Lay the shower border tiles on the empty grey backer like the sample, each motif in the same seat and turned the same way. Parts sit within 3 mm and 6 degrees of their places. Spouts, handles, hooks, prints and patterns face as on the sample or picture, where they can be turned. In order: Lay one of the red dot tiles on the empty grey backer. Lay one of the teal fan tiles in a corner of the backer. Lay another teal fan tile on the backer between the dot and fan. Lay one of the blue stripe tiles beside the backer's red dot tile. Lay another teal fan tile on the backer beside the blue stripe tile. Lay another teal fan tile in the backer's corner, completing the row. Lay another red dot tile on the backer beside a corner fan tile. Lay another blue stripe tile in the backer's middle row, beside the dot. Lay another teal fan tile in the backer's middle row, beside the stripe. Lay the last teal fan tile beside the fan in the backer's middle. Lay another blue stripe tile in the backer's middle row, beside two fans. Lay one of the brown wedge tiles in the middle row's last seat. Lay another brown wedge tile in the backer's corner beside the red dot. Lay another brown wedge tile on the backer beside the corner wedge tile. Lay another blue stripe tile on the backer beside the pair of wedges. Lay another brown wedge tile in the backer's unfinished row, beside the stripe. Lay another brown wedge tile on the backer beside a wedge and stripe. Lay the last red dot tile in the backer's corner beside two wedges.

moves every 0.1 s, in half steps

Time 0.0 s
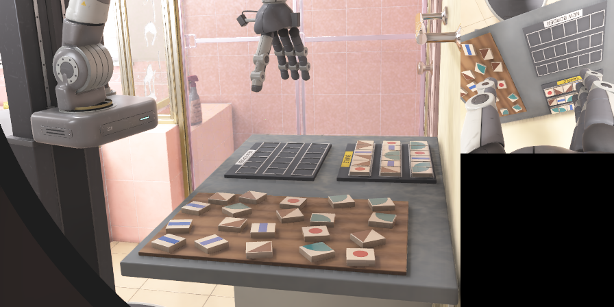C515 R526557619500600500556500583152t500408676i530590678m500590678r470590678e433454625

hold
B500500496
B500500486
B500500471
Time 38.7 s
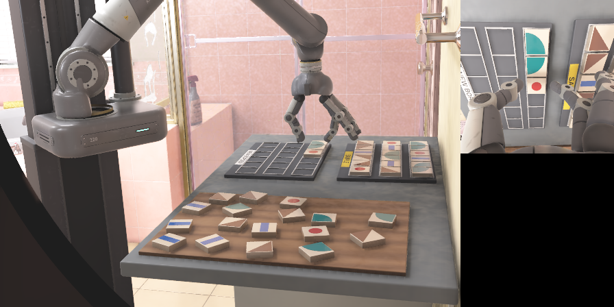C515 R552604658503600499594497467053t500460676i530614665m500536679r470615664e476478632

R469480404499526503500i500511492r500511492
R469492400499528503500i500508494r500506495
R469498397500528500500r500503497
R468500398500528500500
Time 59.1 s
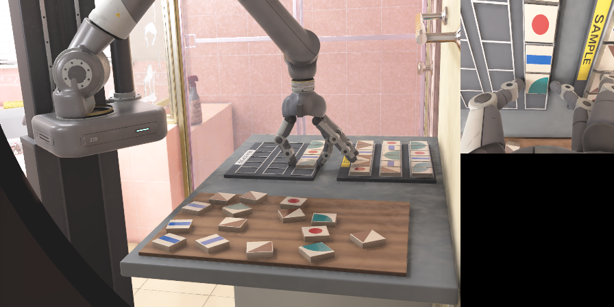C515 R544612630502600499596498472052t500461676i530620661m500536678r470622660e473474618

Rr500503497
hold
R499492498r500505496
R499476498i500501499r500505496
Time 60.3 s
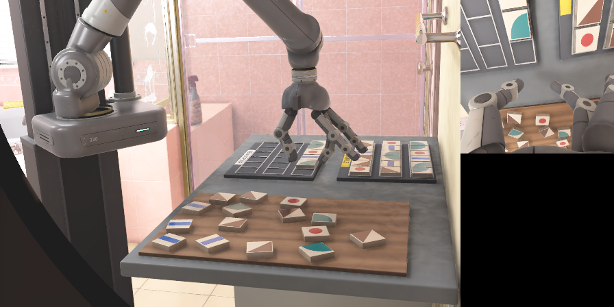C515 R541602598502600499589498454052t500461676i530624657m500536678r470623658e466468605

R491500395500522500500
R491502395498520501500
R491500395498520501500
R490498398499520498500
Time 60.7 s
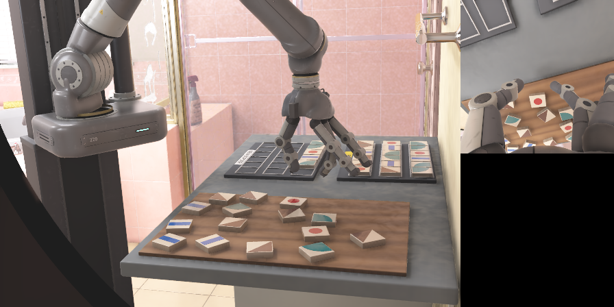C515 R540602575501600499580498440052t500461676i530624657m500536678r470623658e466469597

R489500396499520498500
R491500395500520500500
R492500397500520500500
R491500395498522501500
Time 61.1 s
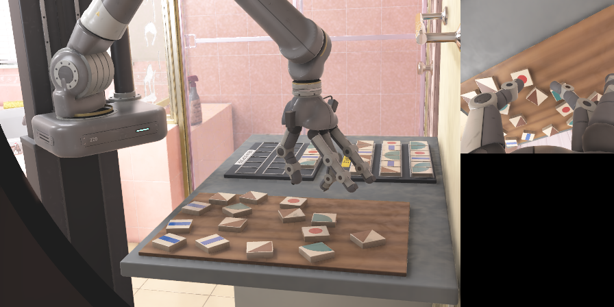C515 R538602552501600499570498429052t500461676i530624657m500536678r470623658e467472588

R491500395498522501500
R492500397500520500500e511524463
R491500395499520498500
R492500397499520498500
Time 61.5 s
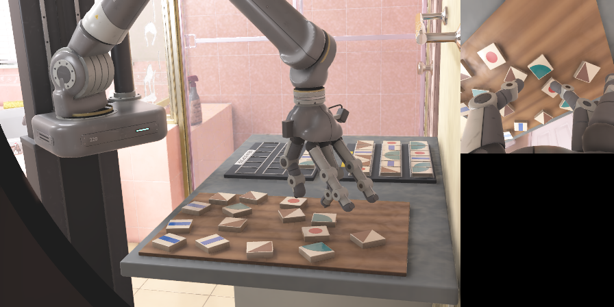C515 R536602532501600499559499419052t500461676i530624657m500536678r470623658e469478579

R489502396500520500500
R489504396498520501500
R492508402497520499500
R493514412499520498500
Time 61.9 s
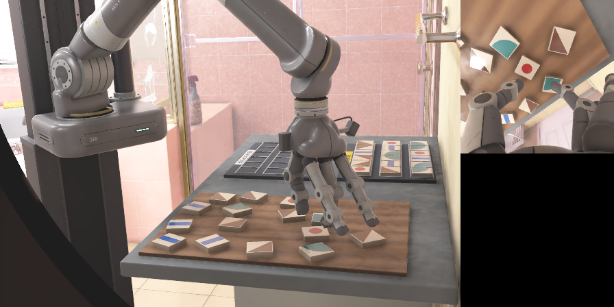C515 R534603507501600498544498410052t500461676i530624657m500536678r470623658e472487569

R493518432499518498500
R496524460497512499500
R499518485498506501500
R501508497
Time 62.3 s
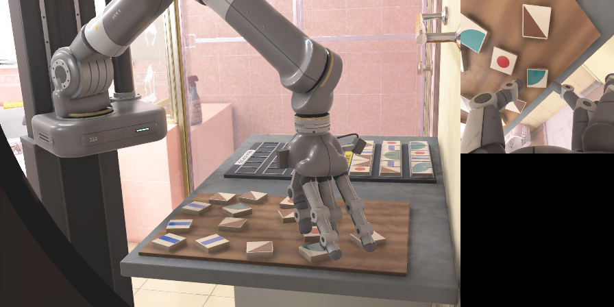C515 R533607497500600498535498406052t500461676i530624657m500536678r470623658e473494563

hold
R501500502499500498500
hold
hold
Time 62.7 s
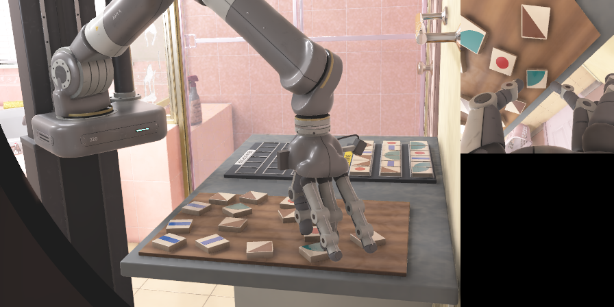C515 R533607497501600498535498406052t500461676i530624657m500536678r470623658e473494563

R500508500
R501518502
R501522502500498500500
R500518500
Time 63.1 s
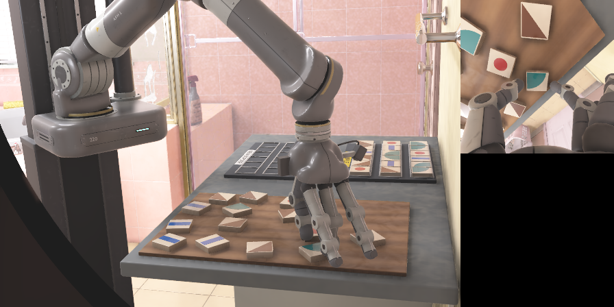C515 R534611497501600498535498406052t500461676i530624657m500536678r470623658e474495562

R498512501
R498510501
R500508500
hold
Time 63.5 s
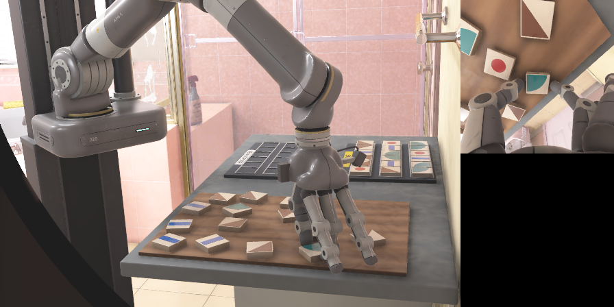C515 R533613497501600498536498407052t500461676i530624657m500536678r470623658e474496562

R500502500
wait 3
Rt500503500m500497500
Rt500505500m500495500
Rm500495500
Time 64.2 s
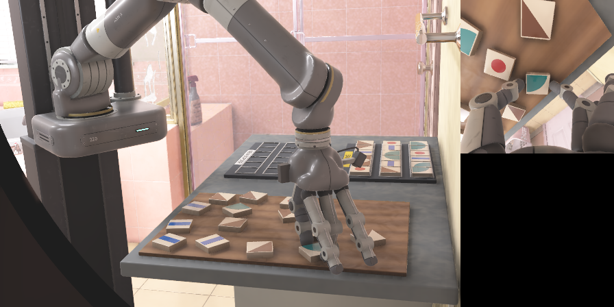C515 R533613497501600498536498407047t500463676i530624657m500534678r470623658e474496562

Rt500505500m500495500
Rt500505500m500496500
Rt500502499i500499501m500497499r500501499
R499500498t500504499i500495505m500494498r500498502
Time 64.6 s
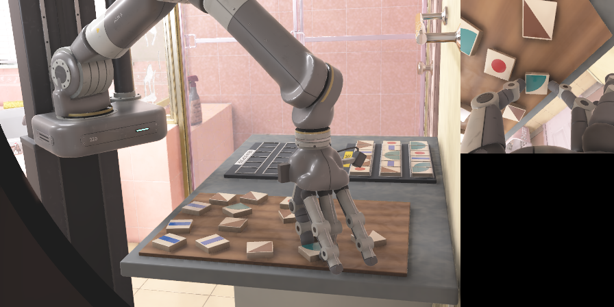C515 R533613497501600498536498407044t500465676i530624657m500532679r470623658e474496562

R499490498i500493506r500495504
R500474500t500505499i500493506m500493499r500494505
R502458521500498500500i500493505m500494499r500494504
R504450549500494500500i500492505r500498502
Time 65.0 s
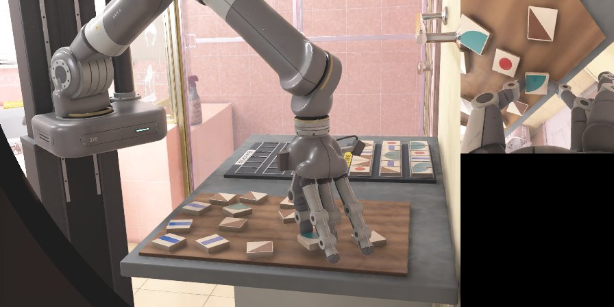C515 R533607500501600498537498407043t500465676i530616664m500531678r470613667e473493564

R507460577500486500500i500493505
R506476595500480500500i500492505r500502498
R506488604501478502500
R505494605501478502500
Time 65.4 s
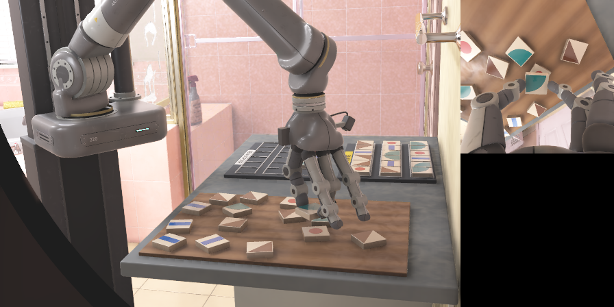C515 R535602518501600498548497412043t500465676i530608669m500531678r470610669e470481575

R506498604500478500500
R506498604500478500500
R506498604501478502500
R507500606501478502500
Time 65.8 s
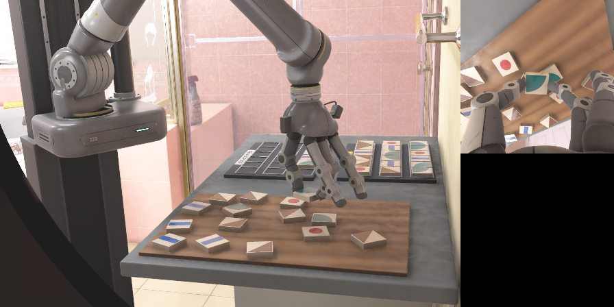C515 R536602544502600498564497423043t500465676i530606670m500531678r470608670e468474585

R506500604501478502500
R506500604503478501500
R506500604502478499500
R506500604500478500500
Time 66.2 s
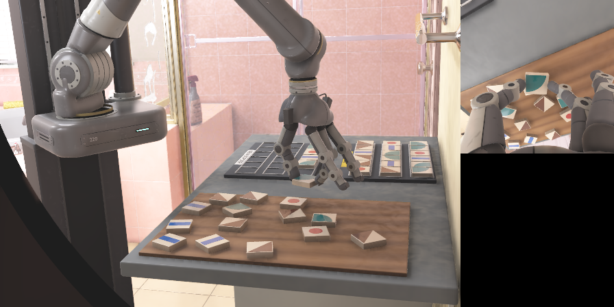C515 R537602567502600498576497435043t500465676i530606670m500531678r470608670e466470594

R505498606501476502500
R505500605501476502500
R506500604502478499500
R506500604502478499500
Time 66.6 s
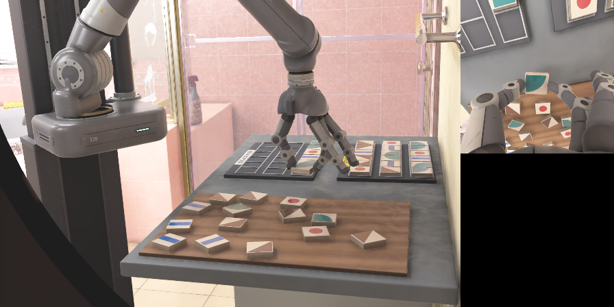C515 R538602590502600499586497450043t500465676i530606670m500531678r470608670e464467602

R506502604501478502500
R506506604501478502500
R507512597502478499500
R503518583502478499500
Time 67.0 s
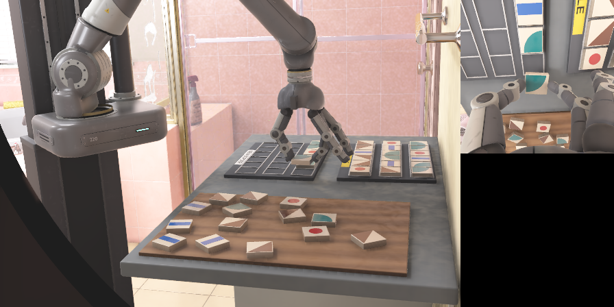C515 R540604612502600499594498465043t500465676i530606670m500531678r470608670e466467610

R502524555500484500500
R502526528500490500500
R502518508502494499500
R500506500
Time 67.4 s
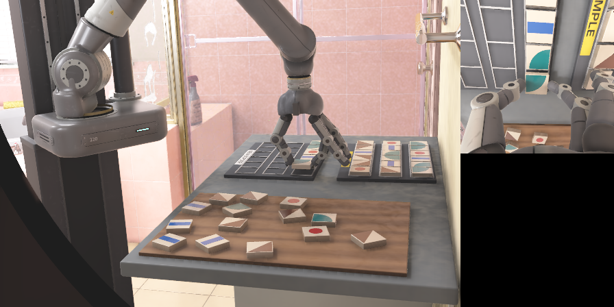C515 R540609618502600500596498472043t500465676i530606670m500531678r470608670e469470612

hold
R498498501500500500500
hold
R500502500
R502504499
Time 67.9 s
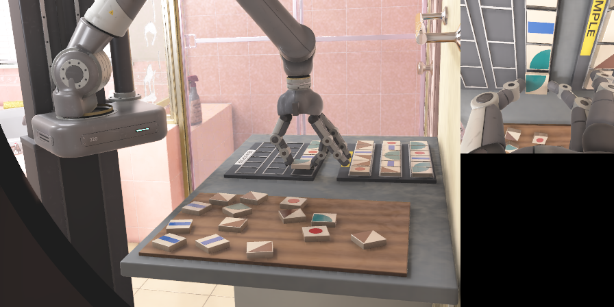C515 R540609618502600500596498473043t500465676i530606670m500531678r470608670e469470612

R502510499
R501514497
R499512498
R500510500
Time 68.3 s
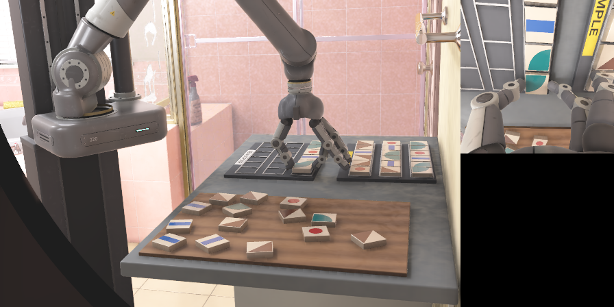C515 R540611618502600500596498472043t500465676i530606670m500531678r470608670e471471612

R498508501
R500506500
hold
hold
hold
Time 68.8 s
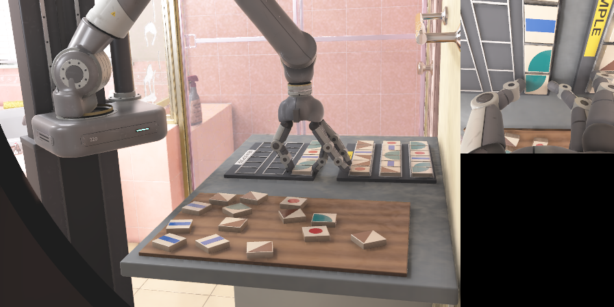C515 R540613618502600500596498472043t500465676i530606670m500531678r470608670e471472612

Rt500503499m500496499r500503498
Rt500501500m500499500r500501500
Rt500499500m500501500
Rt500497500m500503500
Rt500496500m500504500r500499501
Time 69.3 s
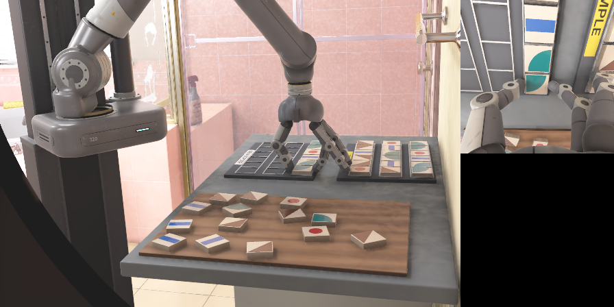C515 R540613618502600500596498472045t500464676i530606670m500532678r470608670e471472612

Rt500496500r500501500
Rt500499500i500507496m500503500r500506496
Ri500512492r500510493
Ri500514490r500511492
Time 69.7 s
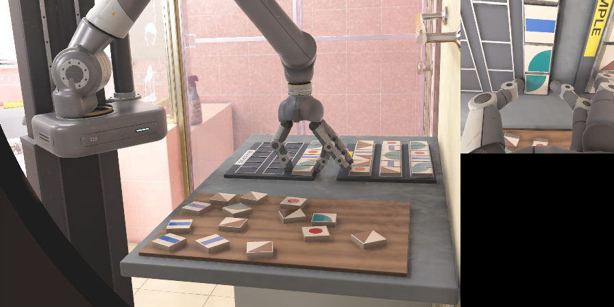C515 R540613618502600500596498472052t500461676i530612667m500536678r470613667e471472612

Ri500511492r500510492
Ri500507494r500508493
Ri500504496
Rr500503497
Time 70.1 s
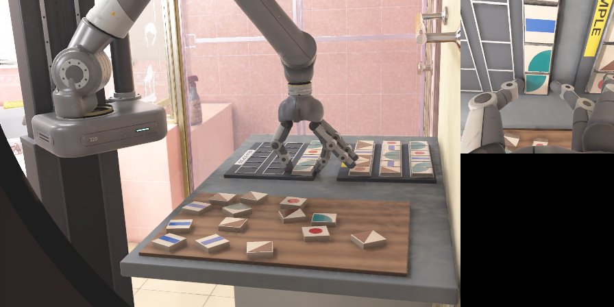C515 R540613618502600500596498472052t500461676i530623659m500536678r470622660e471472612

R500494500r500504497
R500480500i500501499
R498466487r500503497
R496458460500498500500r500501499
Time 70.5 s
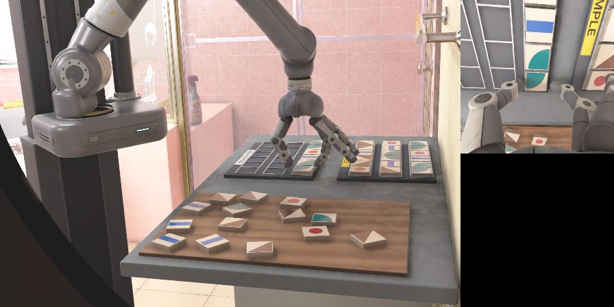C515 R540609617502600500596498473052t500461676i530624657m500536678r470624657e469470611

R496460433500494500500
R494472410500492500500
R495486398500492500500
R495494394500492500500
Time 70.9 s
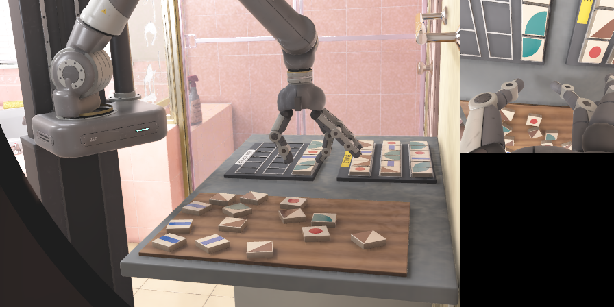C515 R539602599503600500597497478052t500461676i530624657m500536678r470625657e464467603

R495498394498492501500
R493500394498492501500
R495500394500492500500
R495500394500492500500
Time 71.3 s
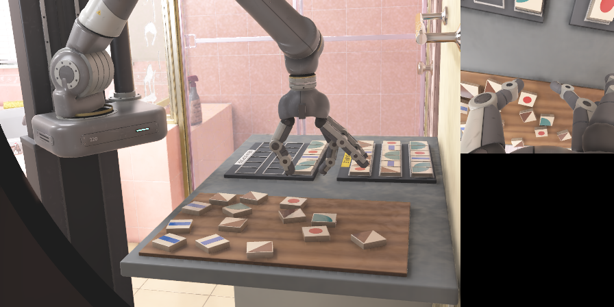C515 R538602575502600500599498484052t500461676i530624657m500536678r470625657e464469593

R495500394500492500500
R493500394500492500500
R495498394498494501500e503518461
R493500394498494501500e505522460
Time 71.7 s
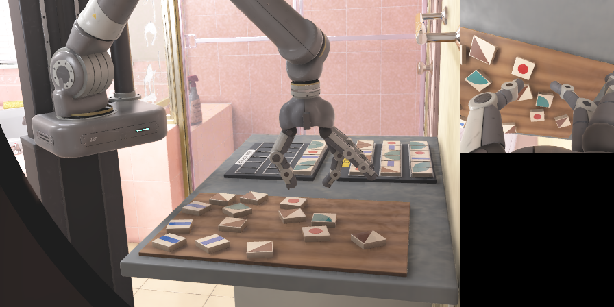C515 R537602555502600500599498489052t500461676i530624657m500537678r470625657e464472582

R495502395499492498500e502524454
R494504392499492498500
R494506396500492500500
R494512407500492500500
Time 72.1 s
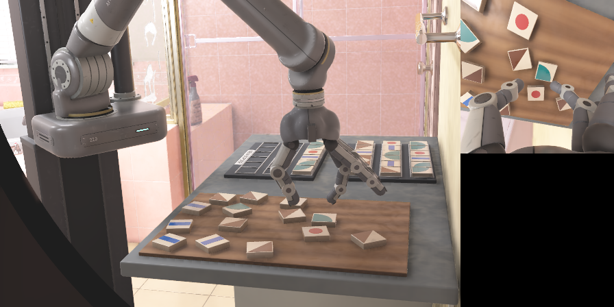C515 R536602531502600500600498495052t500461676i530624657m500537678r470625657e465479571

R495518427497492499500
R496522455497494499500
R499520480
hold
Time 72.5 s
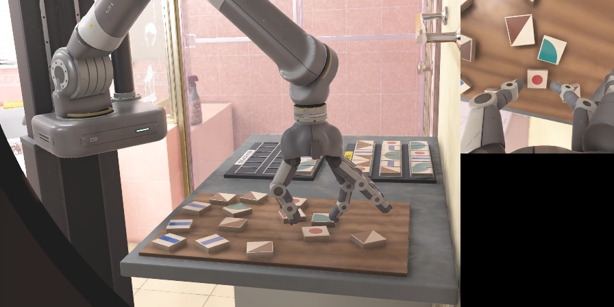C515 R535607517502600500600498501052t500461676i530624657m500537678r470625657e466484565

R500502500
hold
hold
R500508500
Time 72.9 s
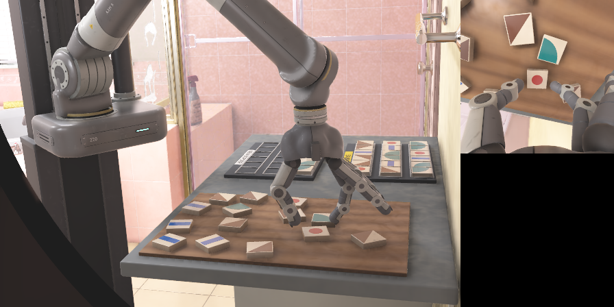C515 R535607517502600500600498500052t500461676i530624657m500537678r470625657e466484565

R500518500
R500520500
R500518500
R500514500
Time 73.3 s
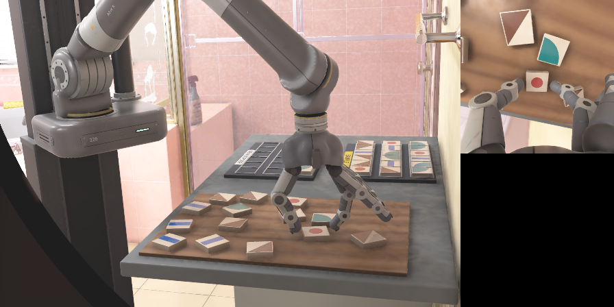C515 R536611517502600500600498500052t500461676i530624657m500537678r470625657e467486564

R500510500
R500506500
R500504500
hold
